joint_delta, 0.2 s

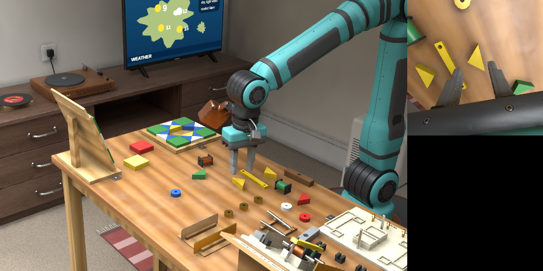R joints 4 -4 120 -1 64 92, 579 -40 55, 0 -1 -100, 99 -10 0, 40. Base. Camera 1343 897 702, -51 -75 -42, -83 55 3

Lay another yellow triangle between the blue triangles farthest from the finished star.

R498501504506492483500 B500500500
